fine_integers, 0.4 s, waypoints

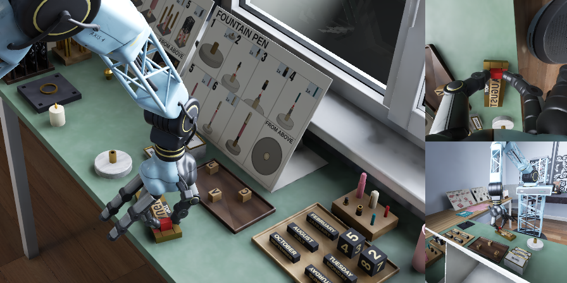R 686 -53 48, -4 1 -100, -97 26 5, 21, tips 0 -23 176, 30 125 156, 0 22 179, -30 125 156. Camera 65 -954 1113, 50 61 -62, 79 -61 4
68584,-5274,4846,18957,-24658,-520,2137,0,-2281,17631,3034,12514,15641,0,2185,17886,-3035,12512,15643

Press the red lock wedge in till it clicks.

68574,-5274,4789,18956,-24656,-522,663,0,-1706,17385,3034,12548,15687,0,1103,17401,-3034,12546,15689
